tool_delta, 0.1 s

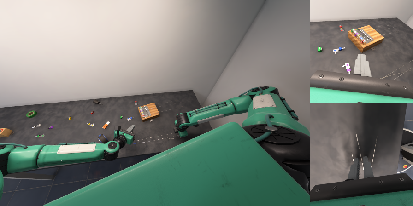R 178 736 291, 7 100 1, 24 0 -97, 11. L -147 640 302, 31 47 83, 93 0 -36, 0. Base. Head -22 51. Camera 754, 0 78 62, 100 0 0

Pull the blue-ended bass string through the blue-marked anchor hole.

R499501506500500499500 L500500500 B500500500
